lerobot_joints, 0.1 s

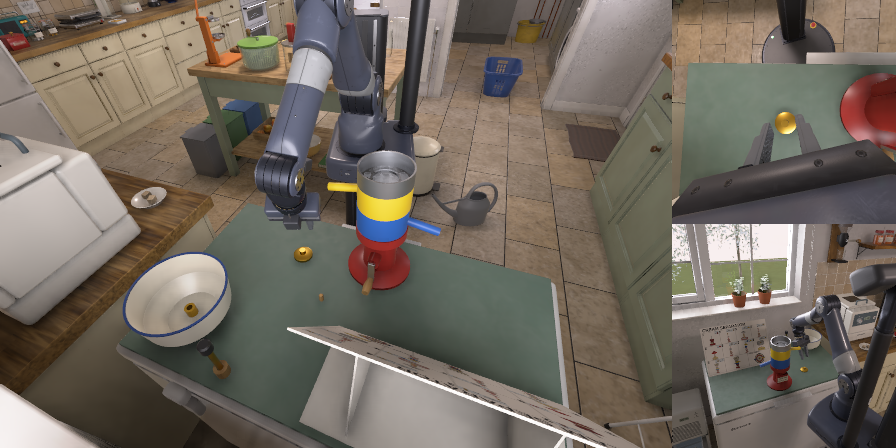R joints 12 48 76 -7 79 -14, 472 -114 133, -40 -3 -92, -7 100 0, 33. Torso joints 580. Base. Camera 991 58 645, -71 -12 -69, -12 99 -5
{"j1.pos": 12.1, "j2.pos": 47.9, "j3.pos": 76.1, "j4.pos": -6.5, "j5.pos": 78.8, "j6.pos": -13.5, "grip.pos": 30, "t1.pos": 580.0, "forward.pos": 0.0, "left.pos": 0.0, "turn_left.pos": 0.0}

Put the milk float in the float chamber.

{"j1.pos": 12.7, "j2.pos": 52.6, "j3.pos": 74.9, "j4.pos": -7.2, "j5.pos": 77.5, "j6.pos": -13.7, "grip.pos": 30, "t1.pos": 580.1, "forward.pos": 0.0, "left.pos": 0.0, "turn_left.pos": 0.0}
